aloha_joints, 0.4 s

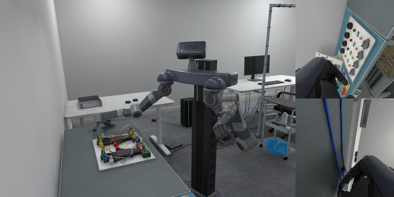R joints 51 55 -38 30 -29 -104 42, 306 -652 776, -82 8 -56, -11 -99 3, 0, tips 14 37 124, 16 58 127, 7 44 69, -10 40 60, -21 39 54. L joints 96 44 -39 136 51 -104 -41, 321 446 995, 20 61 -77, -95 31 0, 11, tips 15 -28 124, 15 -66 126, 6 -43 74, -10 -40 66, -22 -39 60. Torso joints 500. Base. Camera 1158 919 1451, -61 -76 -25, -77 63 -4
[1.672, 0.760, -0.674, 2.376, 0.889, -1.813, -0.714, 0.12, 0.015, -0.028, 0.124, 0.015, -0.066, 0.126, 0.006, -0.043, 0.074, -0.010, -0.040, 0.066, -0.022, -0.039, 0.060, 0.884, 0.966, -0.659, 0.524, -0.514, -1.818, 0.733, 0.00, 0.014, 0.037, 0.124, 0.016, 0.058, 0.127, 0.007, 0.044, 0.069, -0.010, 0.040, 0.060, -0.021, 0.039, 0.054, 0.500, 0.000, 0.000, 0.000]

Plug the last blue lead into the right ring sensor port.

[1.671, 0.763, -0.673, 2.376, 0.891, -1.814, -0.712, 0.12, 0.015, -0.029, 0.124, 0.015, -0.066, 0.126, 0.006, -0.043, 0.074, -0.010, -0.040, 0.066, -0.021, -0.039, 0.059, 1.017, 0.888, -0.735, 1.033, -0.497, -1.938, 0.526, 0.00, 0.015, 0.047, 0.121, 0.017, 0.044, 0.123, 0.007, 0.044, 0.064, -0.010, 0.041, 0.057, -0.021, 0.040, 0.052, 0.500, 0.000, 0.000, 0.000]
